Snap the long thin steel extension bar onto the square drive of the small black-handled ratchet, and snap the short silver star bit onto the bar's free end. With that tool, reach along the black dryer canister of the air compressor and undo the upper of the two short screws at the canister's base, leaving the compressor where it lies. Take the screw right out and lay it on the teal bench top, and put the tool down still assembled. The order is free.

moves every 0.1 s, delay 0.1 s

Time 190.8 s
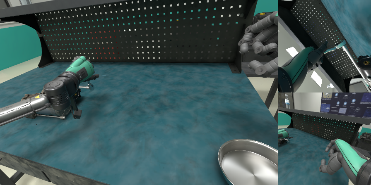C531 R550530321450578537510463592017t517525607i517570608m506544574r490540566l479539560e620530217 L434546388442499581419508442000t564404579i523458557m506461552r488462547l471460544e384543275 E519513

L500503510489500503500e506495508
L500502510489500503500e507495509
L499502510489499503500e507495510
L500503510489500503500
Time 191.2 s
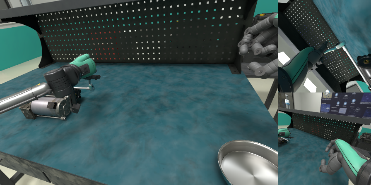C531 R550530322450578537510463592017t517525607i517570608m506544574r490540566l479539560e620530217 L435548392441509581419495442000t564404579i523458557m506461552r488462547l471460544e386542279 E519513

L500503510489500503500
L499502509489500503500
L499502509489500503500
L500502510488500503500
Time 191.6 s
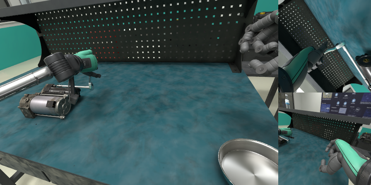C531 R550529321450578537510463592017t517525607i517570608m506544574r490540566l479539560e620530216 L436548395440520578420482443000t564404579i523458557m506461552r488462547l471460544e390540283 E519513

L501505515482499504500
L502508517478500506500
L500503505494500502500
L495496489515500497500
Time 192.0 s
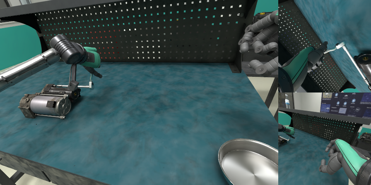C531 R550529321450578537510463592017t517525607i517570608m506544574r490540566l479539560e620530216 L437550401438535570422464449000t564404579i523458557m506461552r488462547l471460544e398537291 E519513

L491493478528501494500i500498499
L490496475532501493500m499498501r500498501l500499501
L490500475533500492500
L491502477532500493500m499496501r499498498l500499499
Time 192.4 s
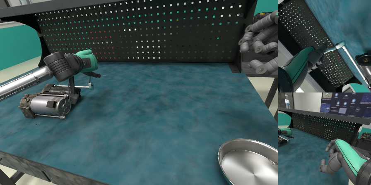C531 R550529321450578537510463592017t517525607i517570608m506544574r490540566l479539560e620530217 L435547394440515579420489442000t564404579i523458558m506461552r488462548l471460544e388541281 E519513

L491505479530501494500m500496500
L493505485523501495500
L496503497508501499500
L498501506496500502500r500498499
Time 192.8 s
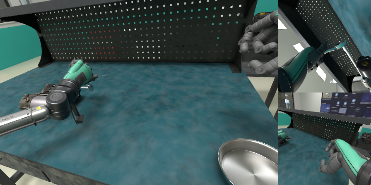C531 R550529321450578537510463592017t517525607i517570608m506544574r490540566l479539560e620530217 L433546384442488580419521445000t564404579i523458558m506461553r488462547l471460544e382544273 E519513

L499499509492499502500
L499499510491499502500
L499499510490500503500
L499499510490500503500
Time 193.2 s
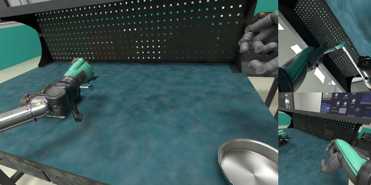C531 R550529321450578537510463592017t517525607i517570608m506544574r490540566l479539560e620530217 L434546386442494581419514443000t564404579i523458558m506461552r488462547l471460544e383544274 E519513

L499501510490500502500
L499501510490499502500e505495507
L499502510489499503500
L499502510489500503500
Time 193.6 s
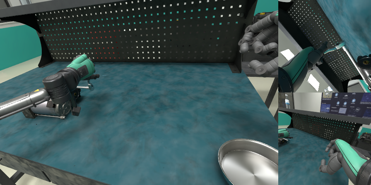C531 R550530322450578537510463592017t517525607i517570608m506544574r490540566l479539560e620530217 L435547390442504581419502441000t564404579i523458558m506461552r488462547l471460544e384543276 E519513

L500503510489500503500
L500502511490500503500
L500502511490500502500
L499502510489500502500
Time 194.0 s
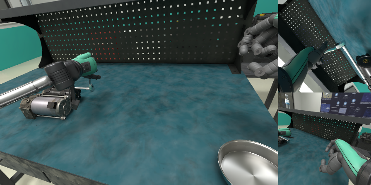C531 R550530322450578537510463592017t517525607i517570608m506544574r490540566l479539560e620530217 L436548394441514579419489442000t564404579i523458558m506461552r488462547l471460544e388542281 E519513

L499501510489500503500
L500502510489500503500
L501505514483499504500
L502507518478499506500
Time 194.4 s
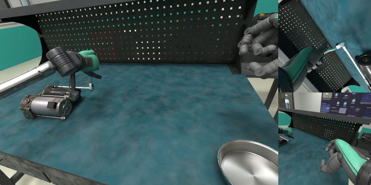C531 R550530322450578537510463592017t517525607i517570608m506544574r490540566l479539560e620530217 L437549398440525576420476445000t564404579i523458558m506461552r488462547l471460544e392540286 E519513

L500504507492500502500
L496496491513501497500
L491493480527500494500
L490495475532500492500
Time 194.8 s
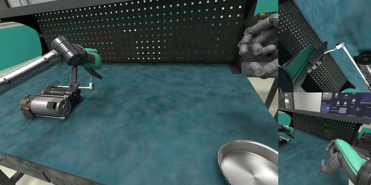C531 R550530322450578537510463592017t517525607i517570608m506544574r490540566l479539560e620530216 L437550399439530573421469447000t564404579i523458558m506461552r488462547l471460544e395539288 E519513

L490499475533501492500
L491501477532501493500
R499500501 L491504479531500493500
L492505484524501494500
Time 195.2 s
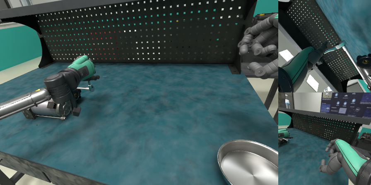C531 R550530322450578537510463592017t517525607i517570608m506544574r490540566l479539560e620530217 L434547389441500581419506441000t564404579i523458558m506461552r488462547l471460544e384544276 E519513

L496503496509501498500
L498500506497500501500
L499499510492499502500
L499499510491499502500
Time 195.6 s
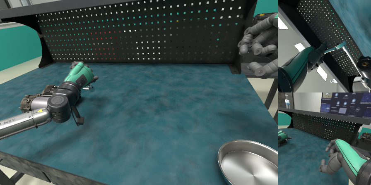C531 R550530322450578537510463592017t517525607i517570608m506544574r490540566l479539560e620530217 L434547385442489581419519445000t564404579i523458558m506461552r488462547l471460544e382545273 E519513

L499499510491500502500
L499499509491500502500e503495505
L499500510490500502500e504493507
L499500511489500502500e505495508
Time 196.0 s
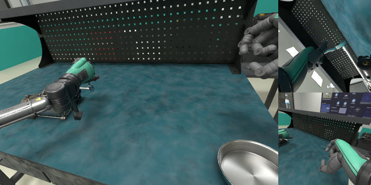C531 R550530322450578537510463592017t517525607i517570608m506544574r490540566l479539560e620530217 L435547388442498581419508442000t564404579i523458558m506461552r488462547l471460544e384544275 E519513

L499501510489499502500
L499501510490499502500
L499502510489500503500
L499502510489500502500
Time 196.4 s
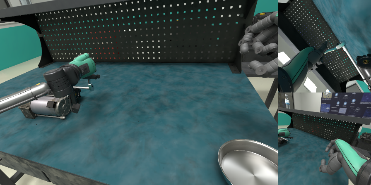C531 R550530321450578537510463592017t517525607i517570608m506544574r490540566l479539560e620530216 L435547392441509580419496441000t564404579i523458558m506461552r488462547l471460544e386542278 E519513

L499502511489500502500
L500502511489500502500
L499501510489500502500
L500501510489500503500
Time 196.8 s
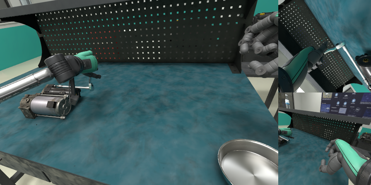C531 R550530321450578537510463592017t517525607i517570608m506544574r490540566l479539560e620530217 L436548395440519578420483443000t564404579i523458558m506461552r488462547l471460544e390540283 E519513

L501504514484499504500
L502508518478499505500
L500504508490500502500
L496496492511501497500
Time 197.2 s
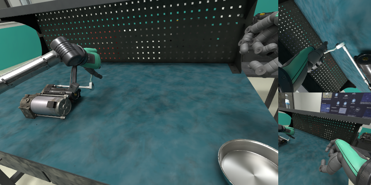C531 R550530321450578537510463592017t517525607i517570608m506544574r490540566l479539560e620530216 L437551401437535570422463449000t564404579i523458558m506461552r488462547l471460544e398538291 E519513

L491493481526501494500
L490495476531500492500
L490498475533500492500
L490501477532501492500
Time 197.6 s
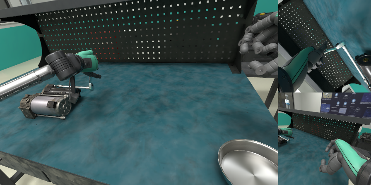C531 R550530321450578537510463592017t517525607i517570608m506544574r490540566l479539560e620530217 L435547393440512579420491441000t564404579i523458558m506461552r488462547l471460544e386542279 E519513

L490504479531501493500
L492504485523501495500
L497501502501500500500
L500498516484499504500
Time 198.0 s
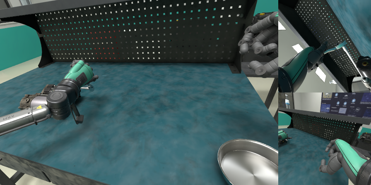C531 R550530322450578537510463592017t517525607i517570608m506544574r490540566l479539560e620530217 L434547385442489581419519444000t564404579i523458558m506461552r488462547l471460544e382544273 E519513

L500498517482500504500
L500500512486500503500
L499501510489500502500e505495507
L499501510489500502500e505494507
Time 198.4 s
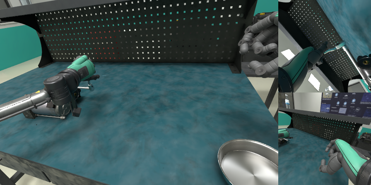C531 R550530321450578537510463592017t517525607i517570608m506544574r490540566l479539560e620530217 L435547390441503581419502441000t564404579i523458558m506461552r488462547l471460544e384543276 E519513

L499501510489500502500
L499502511489500502500
L499502511489500502500
L499501510489500502500
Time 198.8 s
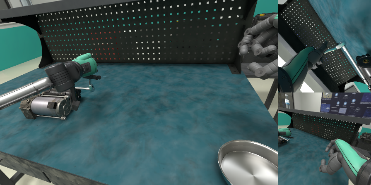C531 R550530322450578537510463592017t517525607i517570608m506544574r490540566l479539560e620530217 L436548394441513580419489442000t564404579i523458558m506461552r488462547l471460544e388542281 E519513

L499501510489500502500
L499502510489500502500
L500504513484500503500
L501507518477499505500
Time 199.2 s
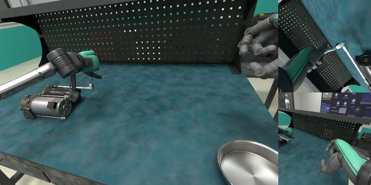C531 R550530322450578537510463592017t517525607i517570608m506544574r490540566l479539560e620530217 L437550398440525575421475445000t564404579i523458558m506461552r488462547l471460544e394540288 E519513

L500504510487500503500
L496497494509501498500
L492493481525501493500
L490494475531501492500
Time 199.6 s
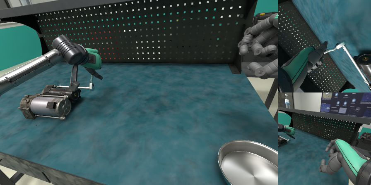C531 R550530322450578536510463593017t517525607i517570608m506544574r490540566l479539560e620530216 L437550400438530573422468447000t564404579i523458558m506461552r488462547l471460544e396539289 E519513

L489497475533500492500
L490501477532500492500
L490504479531501492500
L491505482526501493500
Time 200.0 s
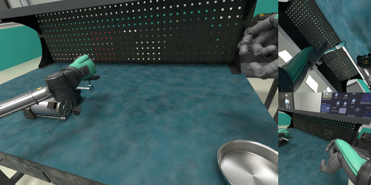C531 R550530322450578537510463592017t517525607i517570608m506544574r490540566l479539560e620530217 L435547389441501581420505441000t564404579i523458558m506461552r488462547l471460544e384544276 E519513

L494503493512501497500
L497500504498500501500
L498499509492500502500
L498498510491500502500
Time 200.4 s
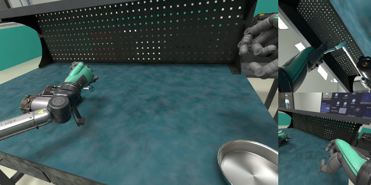C531 R550530322450578537510463592017t517525607i517570608m506544574r490540566l479539560e620530217 L434548385442488580419519444000t564404579i523458558m506461552r488462547l471460544e383545273 E519513

L498498510491500502500
L498499510490500502500
L498500510490500502500e503493506
L498500510489500502500e504493507
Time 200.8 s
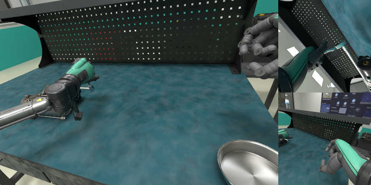C531 R550530322450578537510463592017t517525607i517570608m506544574r490540566l479539560e620530217 L435547388442497581419508442000t564404579i523458558m506461552r488462547l471460544e384544275 E519513

L499501510489500502500
L499501510489500502500
L499501510489500502500
L498501510489500502500
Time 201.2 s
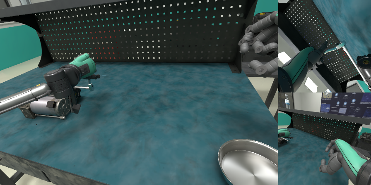C531 R550529321450578537510463592017t517525607i517570608m506544574r490540566l479539560e620530217 L436547392441509580419494441000t564404579i523458558m506461552r488462547l471460544e387541279 E519513

L499502510489500502500
L499502510489500502500
L499501510489500502500
L499501510488500502500
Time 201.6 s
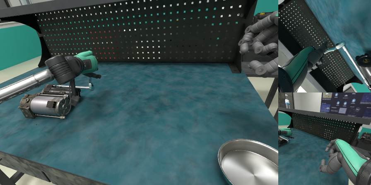C531 R550530321450578537510463592017t517525607i517570608m506544574r490540566l479539560e620530216 L436548395440518578420483442000t564404579i523458558m506461552r488462547l471460544e389540283 E519513

L500503513484500503500
L501507517478500505500
L502507515479500505500
L501504508
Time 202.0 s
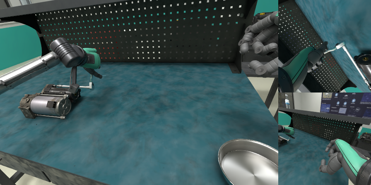C531 R550530321450578537510463592017t517525607i517570608m506544574r490540566l479539560e620530217 L437550400438532571422466448000t564404579i523458558m506461552r488462547l471460544e397538290 E519513

L499500502497501500500
hold
hold
L496496492511500497500
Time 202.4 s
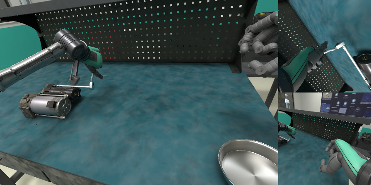C531 R550529321450578537510463592017t517525607i517570608m506544574r490540566l479539560e620530216 L438551402437538568423459451000t564404579i523458558m506461552r488462547l471460544e401537293 E519513

L494492483524500494500
L491493477530501492500
L490496475532501492500
L490499475532501492500
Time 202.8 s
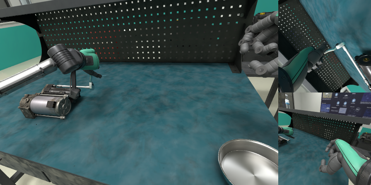C531 R550530321450578537510463592017t517525607i517570608m506544574r490540566l479539560e620530216 L436548396439521577420481443000t564404579i523458558m506461552r488462547l471460544e391540284 E519513

L491502477531501492500
L491504479530501493500
L494503489517501496500
L498500507493500501500
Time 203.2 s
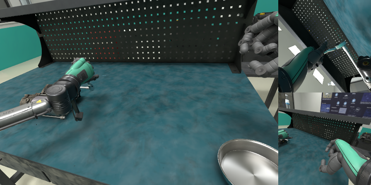C531 R550530321450578537510463592017t517525607i517570608m506544574r490540566l479539560e620530217 L434547386441491580420517443000t564404579i523458558m506461552r488462547l471460544e383544274 E519513

L501498521476499505500
L503500526470500507500e513490519
L503502527468500507500
L503503527467500507500
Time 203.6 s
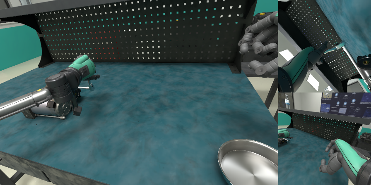C531 R550530321450578537510463592017t517525607i517570608m506544574r490540566l479539560e620530217 L435547391440507580420497440000t564404579i523458558m506461552r488462547l471460544e386543278 E519513

L504507525468501507500
L503508519473501506500
L499501503494501501500
L495494487516501495500
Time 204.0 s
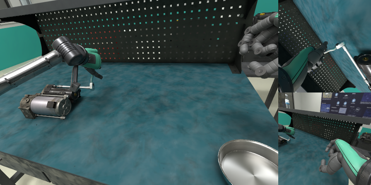C531 R550530322450578537510463592017t517525607i517570608m506544574r490540566l479539560e620530216 L437551401437534570423463449000t564404579i523458558m506461552r488462547l471460544e398538290 E519513

L491493477528501492500
L490495475531501492500
R499500500 L490499475532501492500
L491502477532501493500
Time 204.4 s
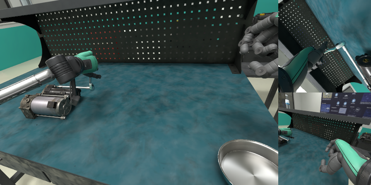C531 R550530322450578537510463592017t517525607i517570608m506544574r490540566l479539560e620530217 L435547392440510580420495440000t564404579i523458558m506461552r488462547l471460544e385543278 E519513

L491505478530501493500
L493504485521502495500
L496502497505501499500
L499500506494500501500
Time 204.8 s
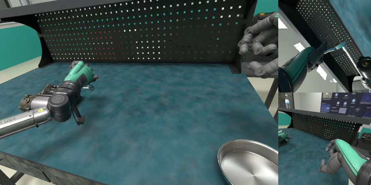C531 R550530322450578537510463592017t517525607i517570608m506544574r490540566l479539560e620530217 L434547384442486580419522445000t564404579i523458558m506461552r488462547l471460544e382545273 E519513

L499499509491500502500
L499499509490500503500
L499499509490500502500
L500500513485500503500e505494508
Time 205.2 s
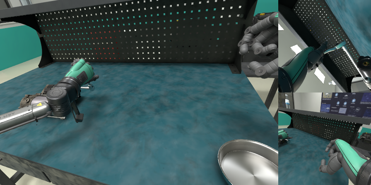C531 R550530322450578537510463592017t517525607i517570608m506544574r490540566l479539560e620530217 L434547387441493581419513443000t564404579i523458558m506461552r488462547l471460544e383544274 E519513

L502501520476500506500e512491517
L503502526469500507500e520490526
L504504527467500507500e527489531
L504507525468500508500
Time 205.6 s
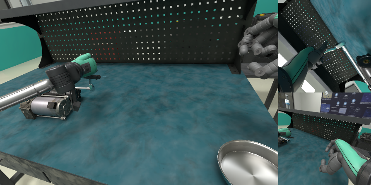C531 R550530322450578537510463592017t517525607i517570608m506544574r490540566l479539560e620530217 L436548395440514579420488441000t564404579i523458558m506461552r488462547l471460544e388542282 E519513

L504508519473501506500
L500502503494502501500
L495494487516501496500
L491493477528501493500
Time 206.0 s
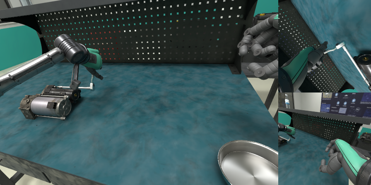C531 R550531322450578537510463592017t517525607i517570608m506544574r490540566l479539560e620530216 L437551401438533571422465448000t564404579i523458558m506460552r488462547l471460544e398539290 E519513

L490496474532501492500
L491499475532501492500
L491502477531501493500
L491505478530501493500
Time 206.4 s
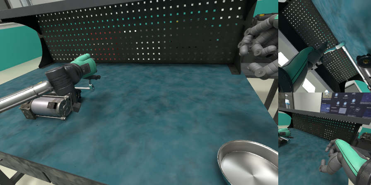C531 R550530322450578537510463592017t517525607i517570608m506544574r490540566l479539560e620530217 L435548391441506580420500440000t564404579i523458558m506460552r488462547l471460544e385543278 E519513

L494504488516501496500
L499500507493501502500
L502498517482500505500
L502500515483500504500
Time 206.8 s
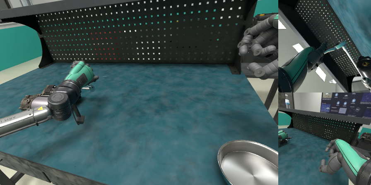C531 R550530322450578537510463592017t517525607i517570608m506544574r490540566l479539560e620530217 L434547388441495581419512442000t564404579i523458558m506460552r488462547l471460544e384544275 E519513

L501501511487500503500
L500501509488500503500
L500502509488501503500
L500502509489501503500e506493509
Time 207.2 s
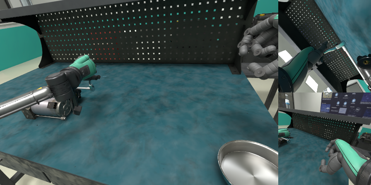C531 R550530322450578537510463592017t517525607i517570608m506544574r490540566l479539560e620530217 L435548391441506580420498441000t564404579i523458558m506460552r488462547l471460544e386544278 E519513

L500502510489500503500
L500501510488500502500
L500501509488500502500
L500501509489500503500
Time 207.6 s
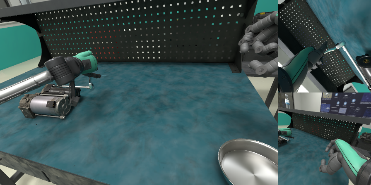C531 R550529321450578537510463592017t517525607i517570608m506544574r490540566l479539560e620530216 L436548395440519578420484442000t564404579i523458558m506460552r488462547l471460544e390540283 E519513

L501503510488500503500
L502506515481500505500
L503507516478501506500
L500502503495501501500
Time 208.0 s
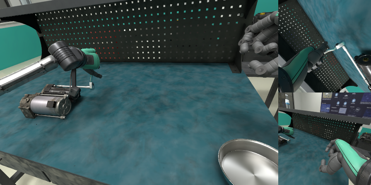C531 R550529321450578537510463592017t517525607i517570608m506544574r490540566l479539560e620530217 L437549399438530573422470446000t564404579i523458558m506460552r488462547l471460544e396539289 E519513

L496494487516501496500
L492493477528501493500
L491496475532501492500
L491499475533501492500
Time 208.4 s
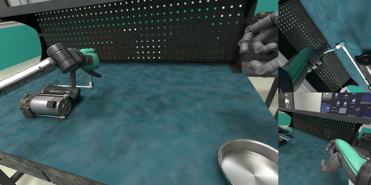C531 R550529321450578537510463592017t517525607i517570608m506544574r490540566l479539560e620530217 L436548396440522577420480443000t564404579i523458558m506460552r488462547l471460544e391540284 E519513

L491502477532501493500
L492505478530500493500
L495504489516500497500
L499501507494500502500
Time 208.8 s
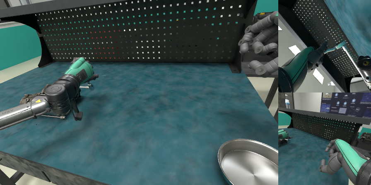C531 R550530321450578537510463592017t517525607i517570608m506544574r490540566l479539560e620530217 L434547385441489580420520444000t564404579i523458558m506460552r488462547l471460544e382544273 E519513

L502498517482500505500
L502499515483500505500
L501501511487500503500e505493508
L500501509488500503500e505495507
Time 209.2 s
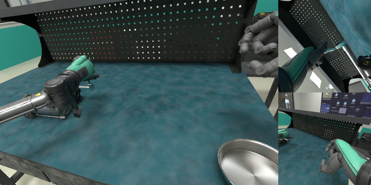C531 R550530321450578537510463592017t517525607i517570608m506544574r490540566l479539560e620530217 L435547389441501581419505441000t564404579i523458558m506460552r488462547l471460544e384543276 E519513

L500501509489500503500e506496508
L501503510489500503500
L501502510488500503500
L500502510488500503500
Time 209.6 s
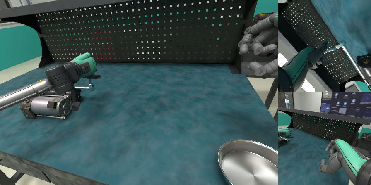C531 R550530322450578537510463592017t517525607i517570608m506544574r490540566l479539560e620530217 L436548393441511580420492441000t564404579i523458558m506460552r488462547l471460544e387542280 E519513

L500501510489500502500
L501502509489500502500
L501503510487500503500
L502505515481500505500
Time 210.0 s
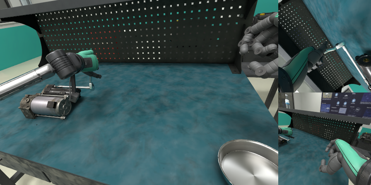C531 R550530322450578537510463592017t517525607i517570608m506544574r490540566l479539560e620530217 L436549397440523576420479443000t564404579i523458558m506460552r488462547l471460544e391540285 E519513

L503507516479500506500
L500502503496501501500
L496495488517501496500
L492493477528501493500
